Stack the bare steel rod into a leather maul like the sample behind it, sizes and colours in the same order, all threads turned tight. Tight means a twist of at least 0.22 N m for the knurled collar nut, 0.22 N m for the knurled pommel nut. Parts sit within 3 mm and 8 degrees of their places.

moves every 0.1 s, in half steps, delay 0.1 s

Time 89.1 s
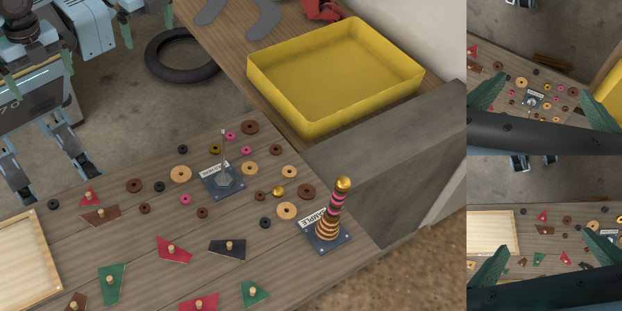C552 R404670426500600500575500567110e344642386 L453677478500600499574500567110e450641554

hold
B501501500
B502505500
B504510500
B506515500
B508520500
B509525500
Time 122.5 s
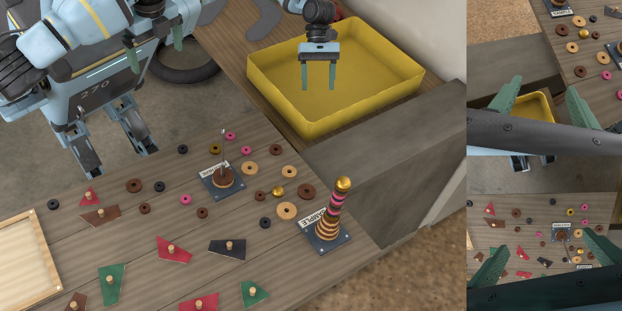C552 R462670448500600500574500567110e403642408 L568725485502569428400500497066e524690590

L505516513495494505500e493524512
L502516508494494508500e494528508
L499518502494494508500
L498518499494496508500
L494518493494498508500e499516502
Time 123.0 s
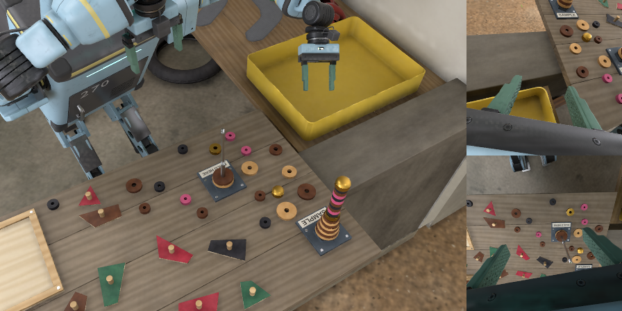C552 R462670449500600500574500567110e403642408 L569730488503565424401494491066e523696593

Re500504500 L492518485494498508500e501532498
L489518480494500508500e504538493
L484516469491502506500e507536488
L478522460492504508500e512538481
L477516458494506508500e513528478
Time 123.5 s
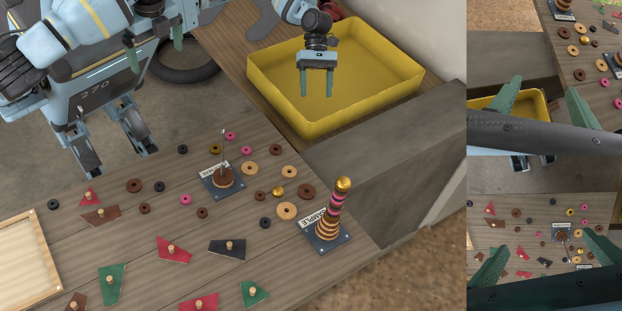C552 R462670449500600500574500567110e403643408 L567734484499561421401487491066e524704591

L478512462496506507500e511526479
L476508461495506505500e511520479
L473508459495508505500e513516476
L473504457497508503500e516514471
L472502455499508502500e516508471
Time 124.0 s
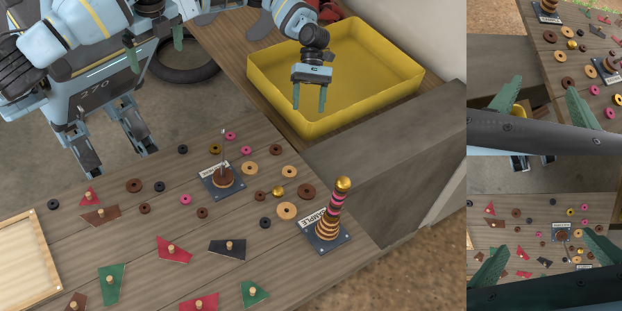C552 R462670449500600500574500567110e403642408 L560737473491557418402481498066e528709584

L472502453498510500500e517502469
L472498455498510500500e517500469
L471498458500510500500e517500467
L472496460500510498500e515494469
L472494460501510498500e515490469
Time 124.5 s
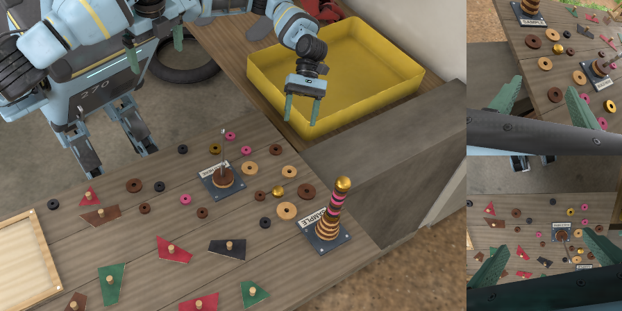C552 R462670449500600500574500567110e403642408 L553737461483556419402480507066e532709576

L472494464501510498500e515488469
L473494465503510495500e514484472
L476494469503510495500e513482470
L476492471503508495500e512480472
L479492474504508493500e510478475
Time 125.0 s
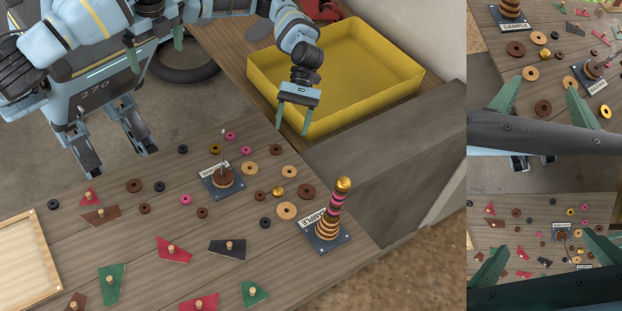C552 R462670449500600500574500567110e403643408 L546736452478558422403483516066e536705568

L482492478504508493500e509478477
L485494481504506493500e507476480
L487494482504506493500e507478478
L488492484504506493500e506474482
L491494488504504493500e504474484
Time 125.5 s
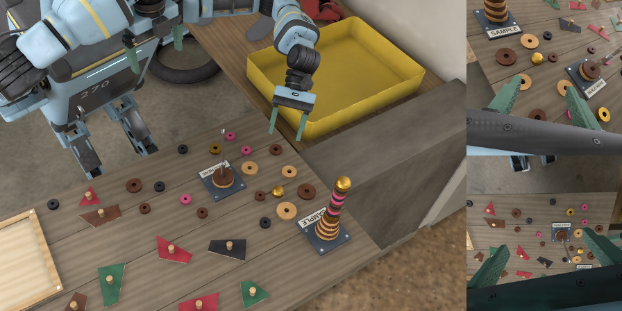C552 R462670449500600500574500567110e403643408 L541733446477563426403489521066e538698562

L493494489504504493500e504476483
L496494491504504493500e502478485
L496496493504504493500e502476485
L499494494502502493500e501476489
L499496496503502495500
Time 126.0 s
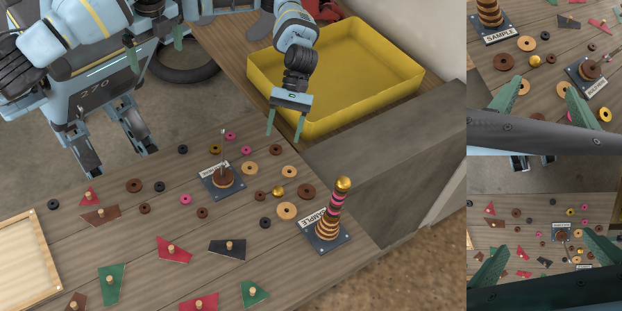C552 R462670448500600500574500567110e403642408 L539732444479567429403495524066e538692558

L499494496503502495500e502484493
L500496498503502495500e502482491
L500496498503500495500e499482494
L502498500503500495500e499486494
L502498500e499488496
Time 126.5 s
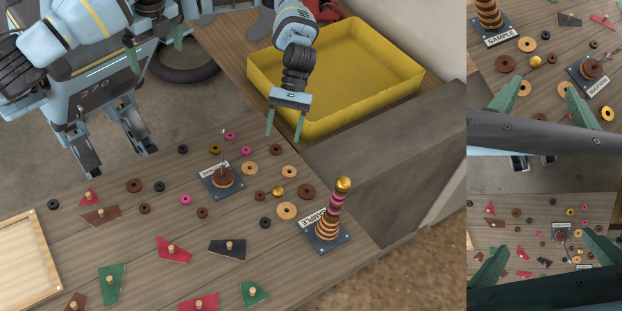C552 R462670449500600500574500567110e403642408 L539731443481570431403499525066e538688556

L500498500501500498500
hold
L500500500
hold
hold
L500504482
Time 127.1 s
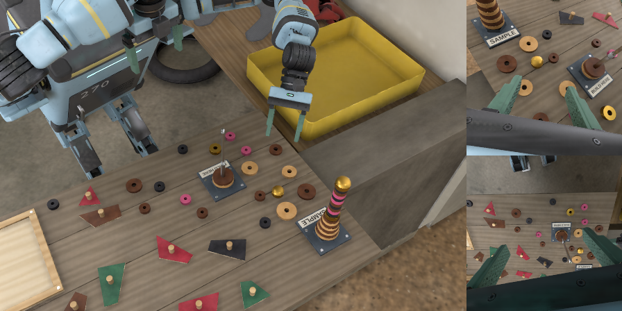C552 R462670448500600500574500567110e403642408 L540731443482571431403500525066e538687556

L501510461500498500500
L503516437500494500500
L503520421500492500500
L503522411500492500500
L504524406500492498500e495498404
